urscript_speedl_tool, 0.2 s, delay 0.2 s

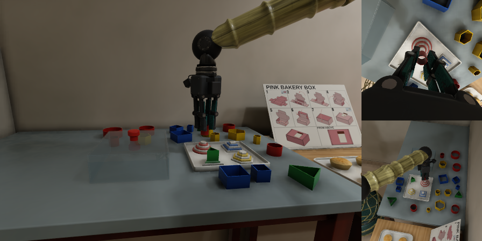R 78 136 585, 1 100 -1, 86 -1 50, 21. Camera 233, 0 21 98, 100 -1 0

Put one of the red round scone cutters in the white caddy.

speedl(in_tool([0.000, 0.000, 0.000, 0.00, 0.00, 0.00]), a=5)
rq_move(212)
